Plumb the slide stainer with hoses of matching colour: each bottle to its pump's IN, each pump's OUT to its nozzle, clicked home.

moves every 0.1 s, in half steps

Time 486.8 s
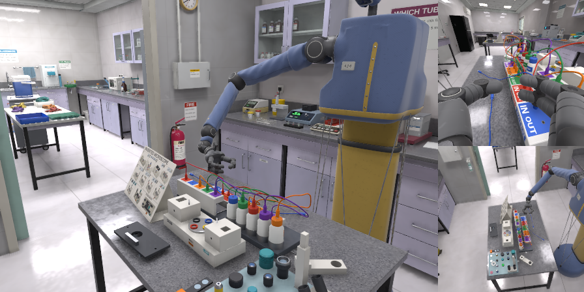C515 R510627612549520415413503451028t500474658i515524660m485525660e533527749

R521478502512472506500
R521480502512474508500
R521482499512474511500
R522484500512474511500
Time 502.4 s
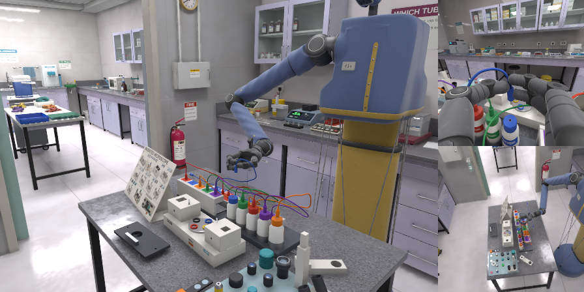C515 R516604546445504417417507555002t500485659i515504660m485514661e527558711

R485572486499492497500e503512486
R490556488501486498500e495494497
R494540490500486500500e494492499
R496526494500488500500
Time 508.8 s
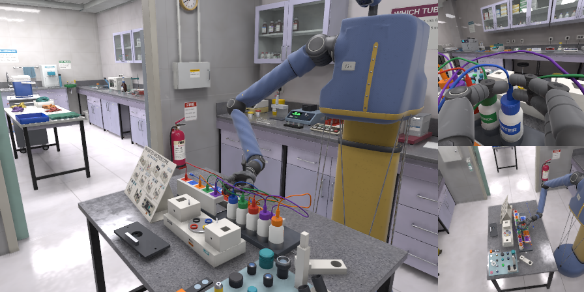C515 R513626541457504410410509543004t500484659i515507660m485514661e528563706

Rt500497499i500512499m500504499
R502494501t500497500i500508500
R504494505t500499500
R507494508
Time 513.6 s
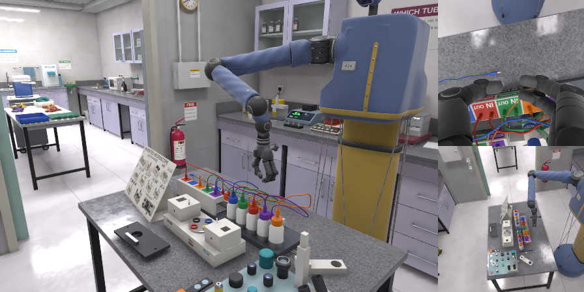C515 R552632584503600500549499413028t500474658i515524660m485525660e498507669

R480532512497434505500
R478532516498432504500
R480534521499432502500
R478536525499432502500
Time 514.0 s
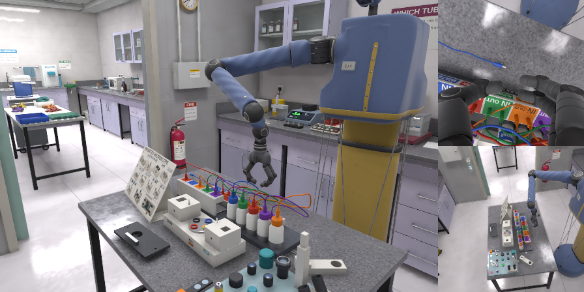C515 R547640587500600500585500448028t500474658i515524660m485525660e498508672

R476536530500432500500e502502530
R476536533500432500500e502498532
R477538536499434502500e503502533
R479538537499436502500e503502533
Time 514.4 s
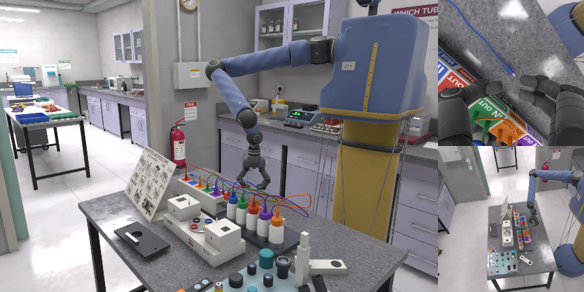C515 R541649594500600500600500496028t500474658i515524660m485525660e499508677

R484536532499448502500
R490530524500464500500
R498520513
R500512504
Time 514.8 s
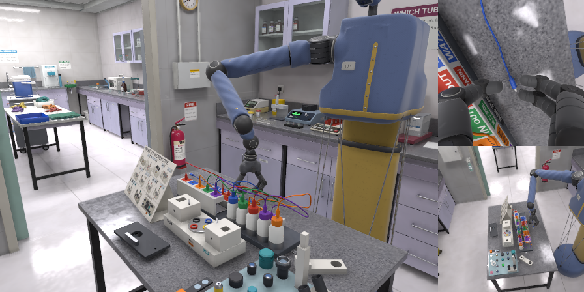C515 R538656599500600500597500524028t500474658i515524660m485525660e500510681

hold
hold
hold
hold
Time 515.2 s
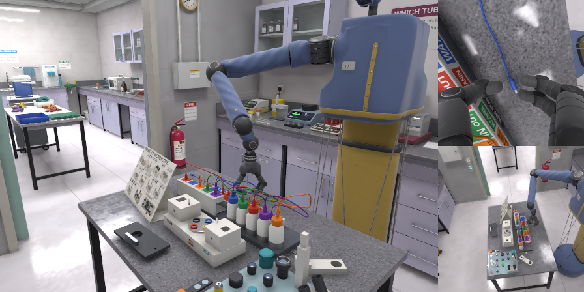C515 R538657599500600500597500523028t500474658i515524660m485525660e500510681

R504508500
R505518498500498500500
R506526496
R505528498499498502500
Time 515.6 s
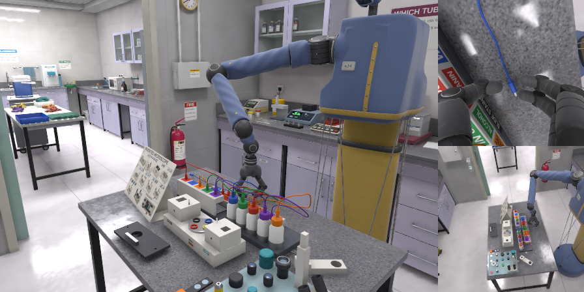C515 R538661599500600500597500525028t500474658i515524660m485525660e500512680

R503530499
R503530499
R504524500
R503516499500500500500
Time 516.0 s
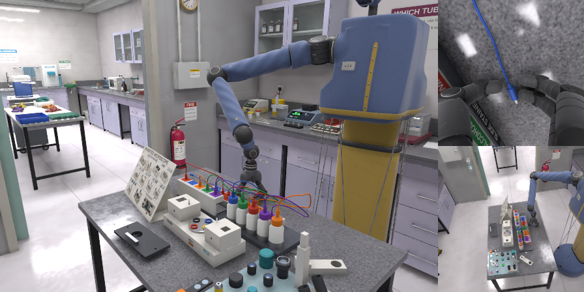C515 R538668599500600500597500525028t500474658i515524660m485525660e501516678

R502508501
R502504501
Rt500500501m500500501
hold
Ri500501501
hold
R502502501t500504501i500497501m500496501
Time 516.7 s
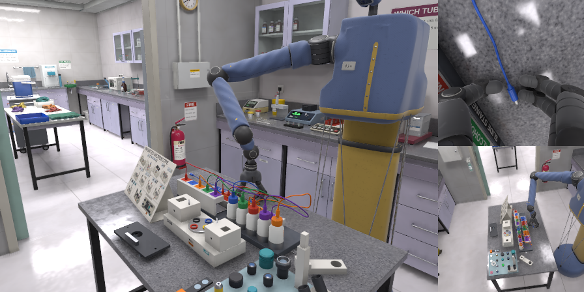C515 R538668599500600500597500525028t500474658i515524659m485525659e501517678

Rt500505501i500496501
Rm500495500
Rt500503500i500495500m500495500
Rt500502500i500495500m500495500
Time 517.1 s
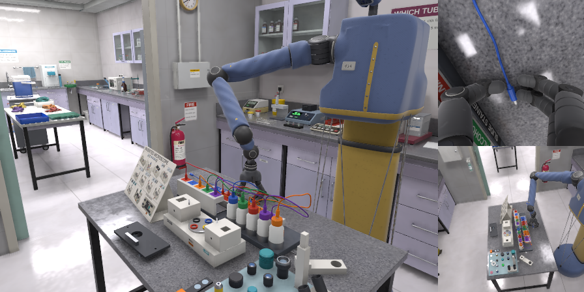C515 R538668599500600500597500525020t500479658i515521660m485520660e501517678

Rt500502500m500495500
Rt500503500i500496500m500496500
Ri500496501m500496501
Rt500504501i500496501m500496501
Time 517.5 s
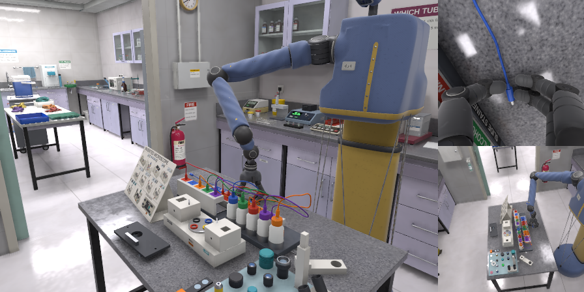C515 R538668599500600499597500525013t500481658i515516659m485516660e501517678

Rt500498501i500496501m500500501
Ri500495500m500501500
Ri500495500
Ri500495500
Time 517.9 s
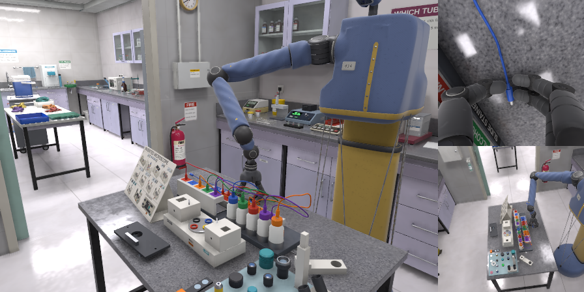C515 R538668599500600499597500525010t500480658i515511659m485515660e501517678

Ri500496501
Rt500503500i500500499m500499500
Rt500505498i500499499m500497499
Rt500508497i500498498m500495498
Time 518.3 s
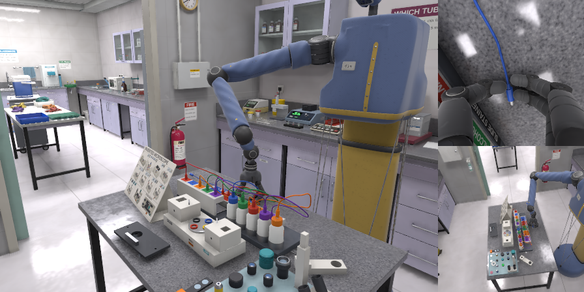C515 R538668599500600499597500525008t500482658i515508659m485515659e501517678

R504498502
R504492502i500497499m500493498e497490496
R504484500t500504499m500494499e497488496
R503478499t500502500i500499501m500496500e498490508
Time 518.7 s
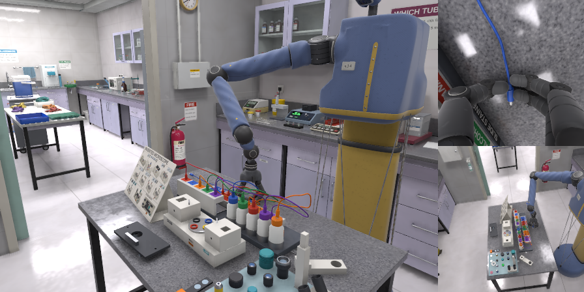C515 R539667599500600500597500525004t500485657i515507658m485514660e500515677

R502474501
R502474501
R503478499t500503499m500495498
R503486499
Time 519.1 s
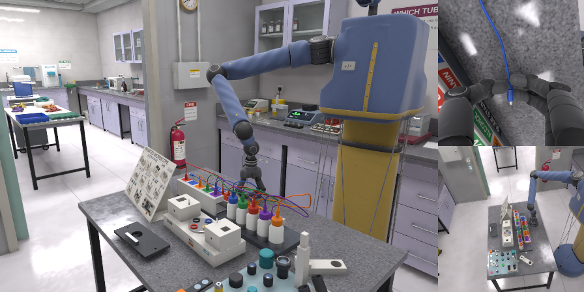C515 R538662599500600499597500525004t500484658i515507659m485514661e500513679

R503492499
hold
hold
R504486500500506500500
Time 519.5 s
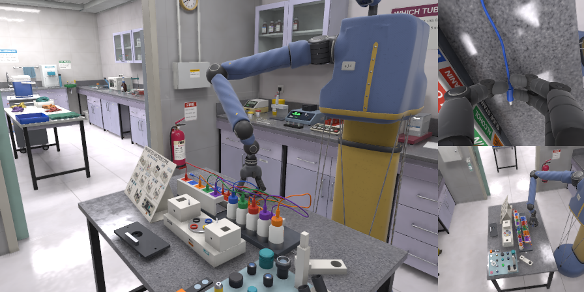C515 R539661599500600500597500525004t500484658i515507659m485514661e500513679

R506474501502514501500
R510464503506530501500
R514458503511544501500
R517454502518552500500t500504498i500498499e494488463
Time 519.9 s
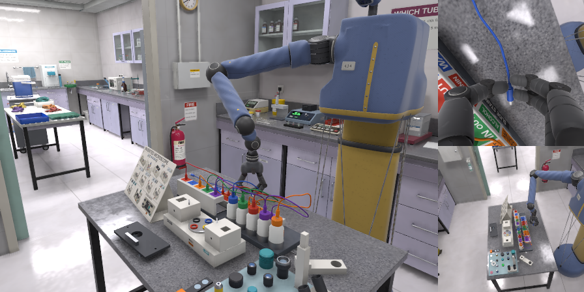C515 R540655599500600503600500504004t500484658i515507659m485514661e500511678

R515454505523556498500m500494498e494486450
R511452505527556496500t500505498i500497499e494482450
R506454510529554492500t500506497i500497498m500493497
R501454512528554489500t500507497i500496498m500493496e495474466
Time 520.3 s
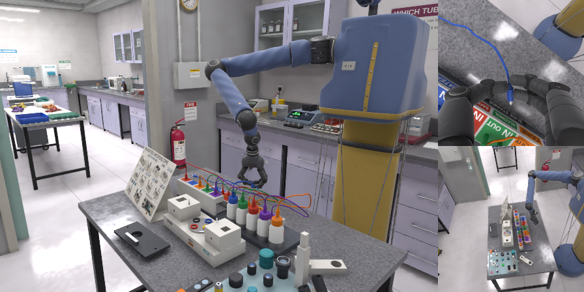C515 R542645601508598519593500464003t500485658i515506659m485514661e498508670

R496456516529552488500t500507496m500492496e492458471
R489458517526550484500e492446476
R484460519525550481500t500507496e495458497
R478460520524550479500
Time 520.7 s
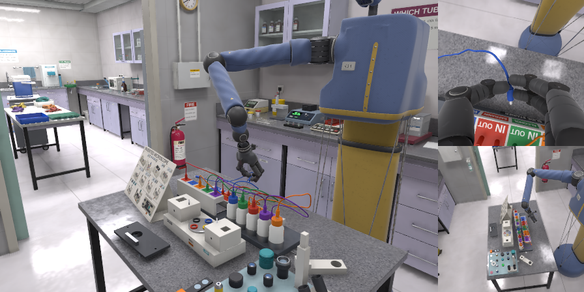C515 R540636605528591530572501431002t500485658i515505659m485514661e497498667

R476464521521550477500
R471468521517548475500e501482530
R469470522514546476500e501480530
R463472519513546475500t500506497e503494538
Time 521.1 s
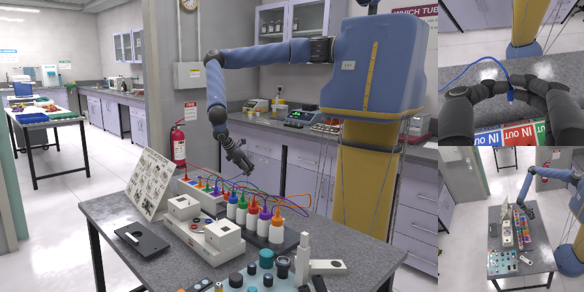C515 R534629610554580526543501410002t500485658i515505659m485514661e497495674

R463478524511546474500t500505498i500498499m500493497
R460478522509546473500
R460480522506544474500
R460484520502544474500t500506497i500497499m500492497
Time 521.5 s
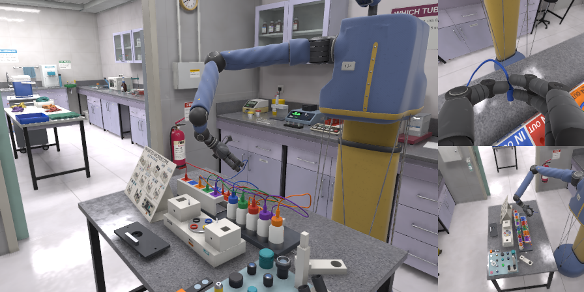C515 R526624614575566509510502401002t500485658i515505659m485514661e498497685

R461486518500544473500t500507496i500496498m500492496
R459488519499544475500m500491496
R460490518497544476500t500508496
R461494516494544477500
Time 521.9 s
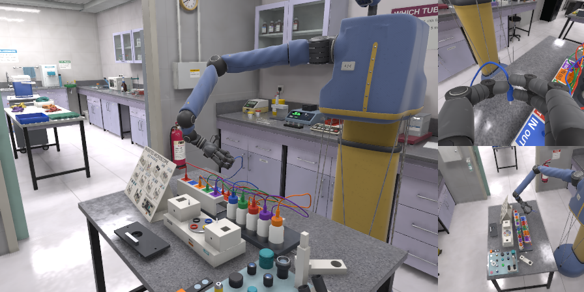C515 R516622617584550482478502402002t500485658i515505659m485514661e501503698

R461496514493542478500
R465498511492540480500
R471498508491536482500
R477500506491532487500
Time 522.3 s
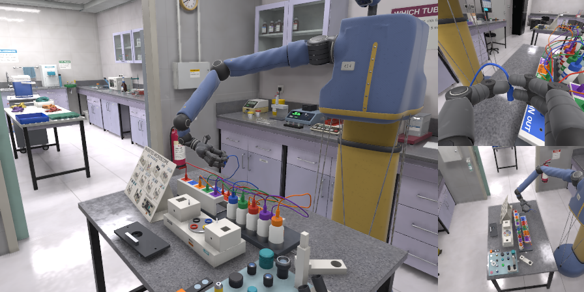C515 R507621619582536455451503413002t500486658i515505659m485514661e506509711

R483500503492528489500
R486502502493524492500
R487502500493522492500
R489502499493520492500
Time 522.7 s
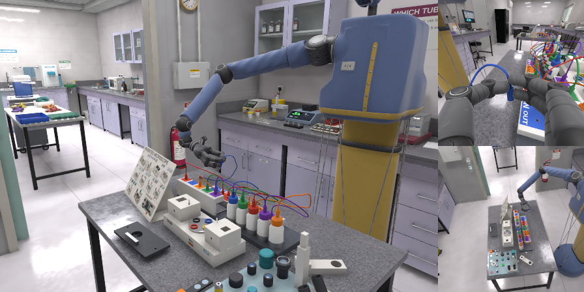C515 R503621619575527440437503422002t500486658i515505659m485514661e512515722

R491502500494518495500
R492502498496518495500
R494502499494518495500
R494502499493518496500
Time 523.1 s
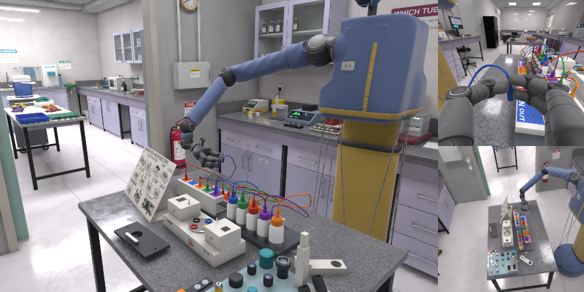C515 R500622619568521430428503431002t500486658i515505659m485514661e517520730

R494502499495516497500
R495502497496516495500
R496502495494516495500t500506497m500492496
R495504497493516496500i500497498
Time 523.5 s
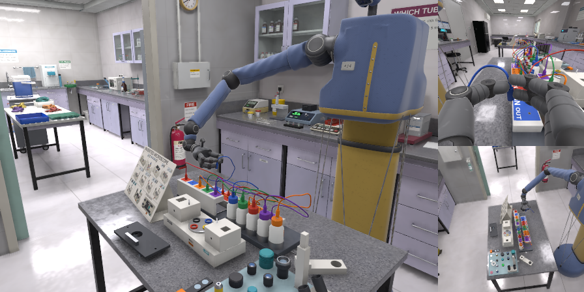C515 R497623619561516422421503439002t500485658i515505659m485514661e523525737

R495504497495516497500t500505498i500498499m500493497
R495504497495518497500t500504498i500499499m500494497
R493502496493518496500
R493504496493518496500
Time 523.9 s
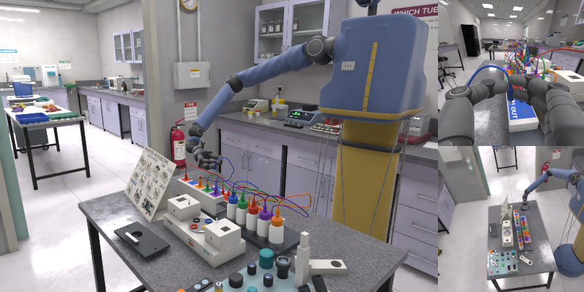C515 R495624618552511415414503448002t500485659i515505659m485514661e530531743

R494506495495520497500
R496506495495522497500i500498499m500493497
R493506496493522496500t500505497i500497499
R494508495495522497500t500507496i500497498m500492496
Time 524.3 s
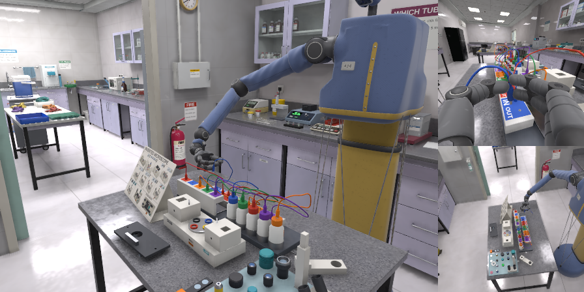C515 R492625617539506408408503461002t500485659i515505659m485514662e538539749

R492510489496528498500t500504498i500498499m500494497
R493512487498532499500t500505498m500493497e555544528
R494516486500536500500t500506497i500497499m500492496
R494520481499542502500i500497498
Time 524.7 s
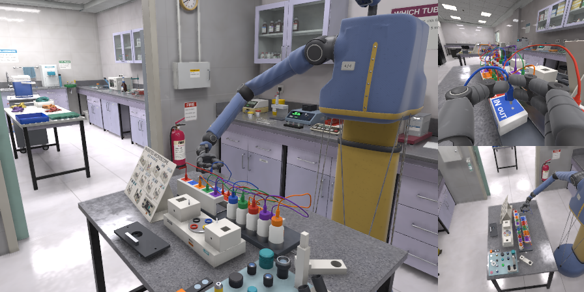C515 R489629614518505402402503482002t500485659i515505659m485514662e549547755

R497526479500548500500t500507496i500496498m500491496
R501526476500550500500t500508495m500490495
R504528475500546500500
R506528476500536500500e565564495
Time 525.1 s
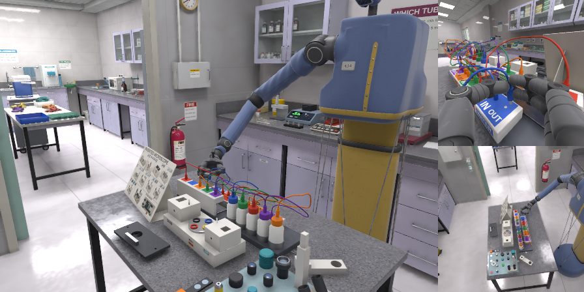C515 R488635609485505401401503515002t500485659i515505659m485514661e567561760

R506526480500524500500t500508496e544550489
R504518484500514500500e525534486
R503510490t500506497i500498498m500492496e512520490
R504502497t500504498i500499499m500494497e503508495
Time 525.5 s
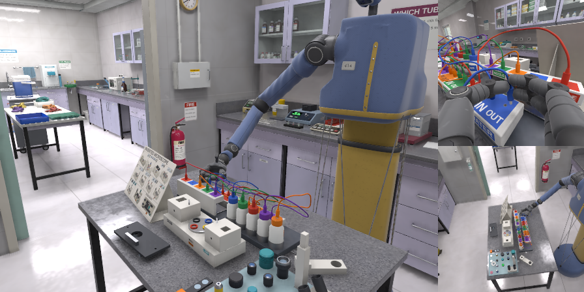C515 R487639606473505404404503527002t500485659i515505659m485514662e573568758

Re501504498
hold
hold
hold
hold
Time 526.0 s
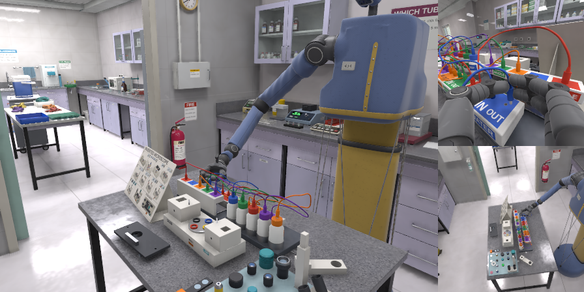C515 R488640606473505404404504527002t500485659i515505659m485514662e574568758

R510500494
R516502490497500501500
R516504490
R511504492
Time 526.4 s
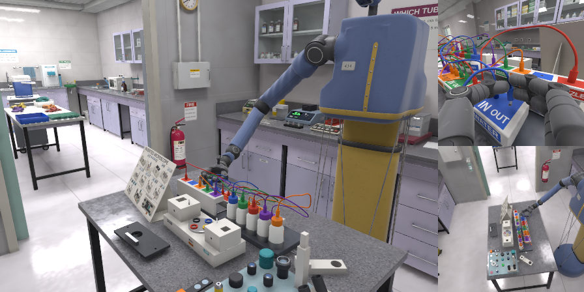C515 R490641604473504404404504527002t500485659i515505659m485514662e575570757

R505504494
R503504495
R502502496
R502500496
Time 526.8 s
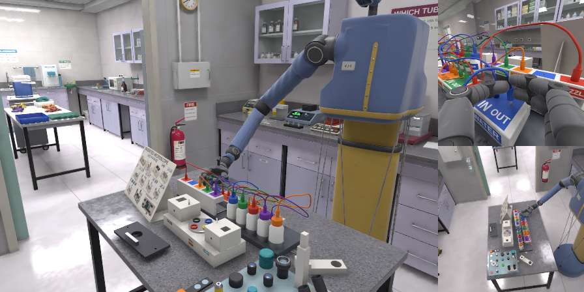C515 R490642603473504404404504527002t500485659i515505659m485514662e575571756

R502500496
R502500496
R502500496
R502502496i500498499m500493497
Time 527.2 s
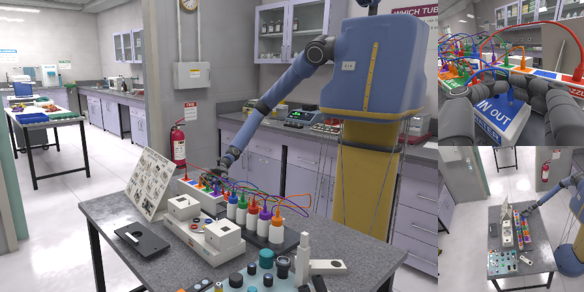C515 R490643602473504404404503527002t500485659i515505659m485514661e575572755

hold
Rt500505497i500498499
Rt500506497i500497499m500492497
Rt500507496i500497498m500492496
Rt500509495i500496497m500490495
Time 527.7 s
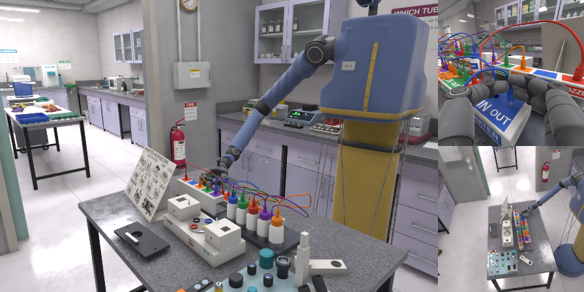C515 R490643602473504404404503527002t500485659i515504659m485514661e575572755

R500502504t500513492i500493495m500487493
R499504506t500513492i500492495m500486493
R501506507t500513492
R501510507
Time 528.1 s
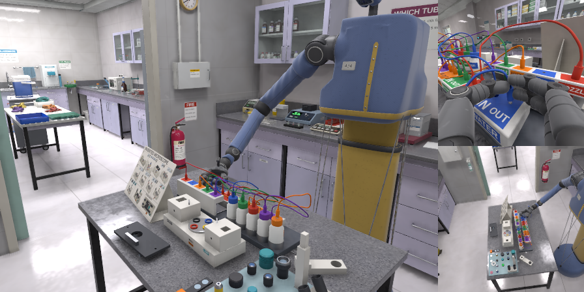C515 R490644603473504404404504527000t500486659i515503658m485513661e575572755

Rm500486493
Rt500514492
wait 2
R501510503
R501518503
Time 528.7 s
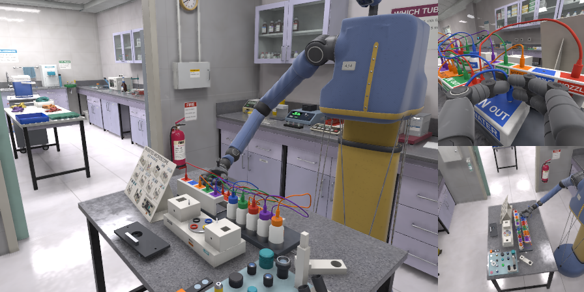C515 R489644603473504404404504527000t500486659i515503658m485513661e575573754

R501524503
R501528503
R501520503
hold
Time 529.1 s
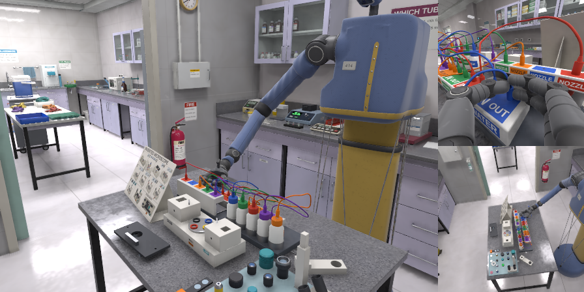C515 R490646604473503404404504527000t500486659i515503659m485513661e576574753

R501520503
R503518504
R501508503
R501498503e495492504
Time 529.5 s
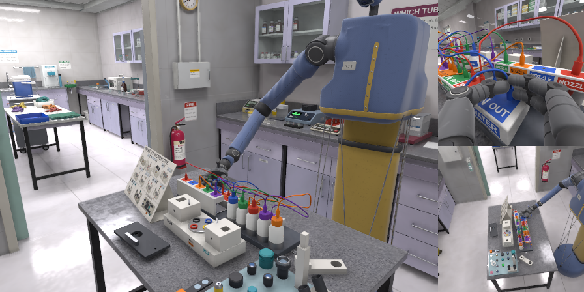C515 R490646604473504404404504527000t500486659i515503659m485513662e575574754

R502498501
R502498501
Ri500492495m500486492
R502498501
hold
Rt500510494i500497497m500490494
R501496498t500501497i500507500m500498497
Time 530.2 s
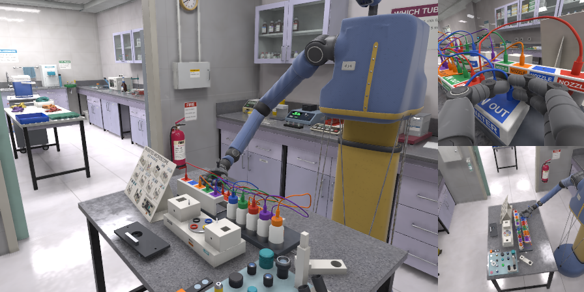C515 R489646604473504404404504527000t500486659i515504659m485513662e575573754

Rt500496499i500513501m500504498
Rt500495500i500513502m500504498
R502496501t500495501i500510502m500504499
R504494502i500504501
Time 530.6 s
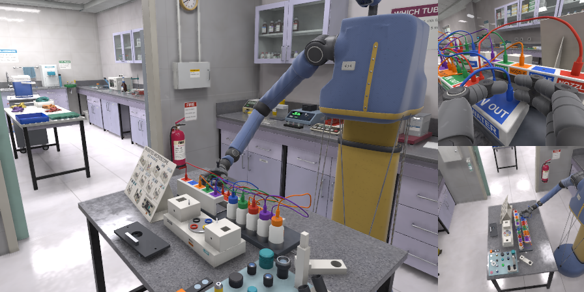C515 R489645604473504404404504527013t500482658i515516660m485517660e575573754

R504494505t500499500m500501500
R504492509
R508490515t500501500
R510486521t500496500i500504500m500504500
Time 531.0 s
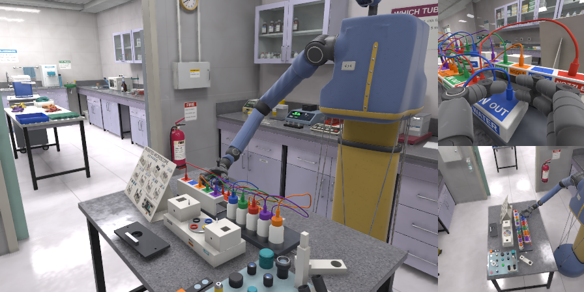C515 R490644606473504404404504527015t500480658i515518660m485518660e575571756

R509482527503500499500t500494500i500507500m500507500
R506476532507500499500t500494500
R501468543517492497500e480434544
R496464552528484494500e467412548
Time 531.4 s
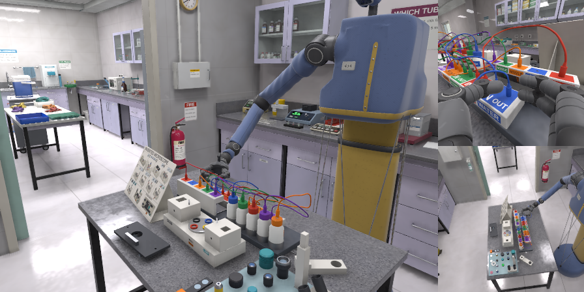C515 R491640613475511404403503525027t500475658i515524660m485524660e574562763

R492468552535478493500e453404539
R492480547538474495500e439406523
R492492543539472498500e420398507
R493502541541470499500e406390490
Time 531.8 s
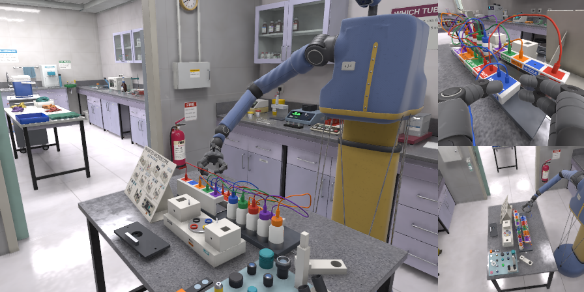C515 R489637624492537408400502509028t500474658i515524660m485525660e562541770

R496514543541470499500e404392478
R497520546540472500500e407404466
R499526551541472503500e423418465
R500528554542472506500e440452463
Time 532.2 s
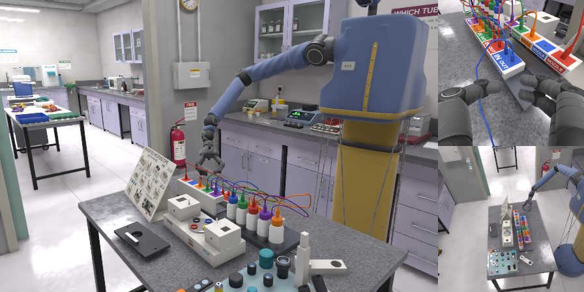C515 R488643634509562422401501489028t500474658i515524660m485525660e544520764

R500530558543472508500e462480469
R499528560542470510500e474506471
R498528562541470512500e477514470
R495526563540470514500
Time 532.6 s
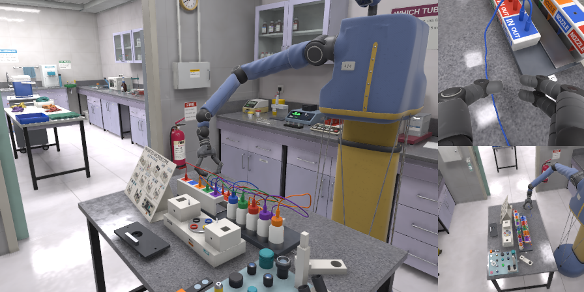C515 R487650647517583447405500469028t500474658i515525660m485525660e537517759

R491520567541470516500
R487514570540468518500
R480506571537468519500
R474500570537468521500
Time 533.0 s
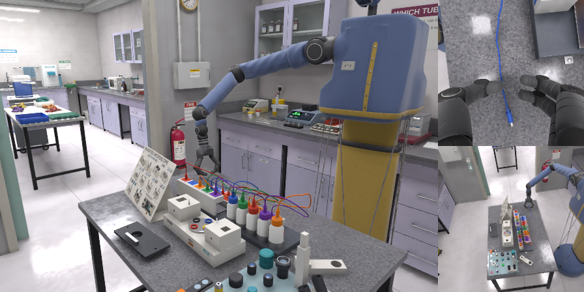C515 R484655663514596475414499449028t500474658i515525660m485525660e533515755

R471496566533468524500
R473494558528468523500
R477498545520470517500
R480504530512474511500
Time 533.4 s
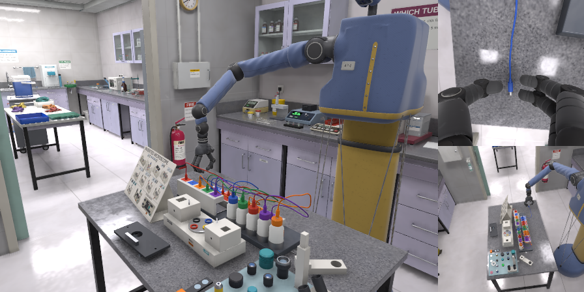C515 R477655676502600496429499430028t500474658i515525660m485525660e531512754

R488508519508482506500
R496508507
R501504503502498501500
R504500500500498500500
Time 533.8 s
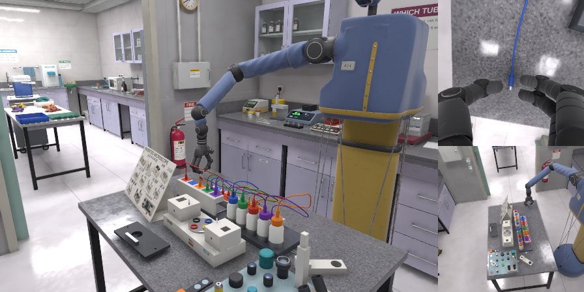C515 R475657679500600500435500424028t500474658i515525660m485525660e531514753

hold
hold
R502496501
hold
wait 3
